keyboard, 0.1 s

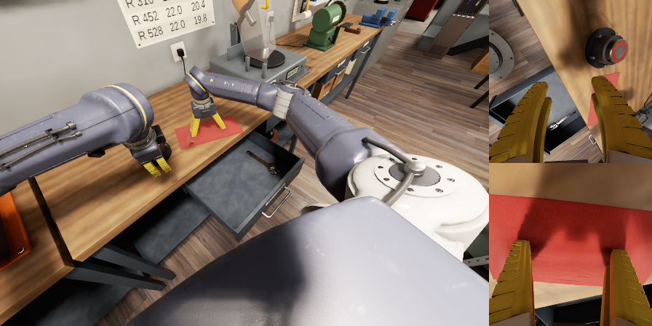R -170 575 637, 0 100 0, 93 0 37, 110. L -261 414 339, -19 93 33, -47 -38 80, 67. Camera 1477, 0 79 61, 100 0 0

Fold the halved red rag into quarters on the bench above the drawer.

R> w3 e4 L> x1
